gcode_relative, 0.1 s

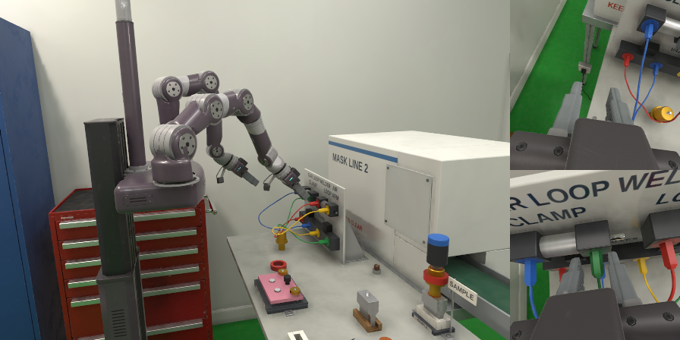R 557 127 202, 66 1 -76, 4 -100 1, 33. L 387 288 237, 74 10 -67, 14 -99 0, 33. Base. Camera 68 -1228 594, 21 96 -19, 98 -22 -3

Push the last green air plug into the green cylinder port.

T1 G91 G1 X-1.1 Y-0.1 Z1.1
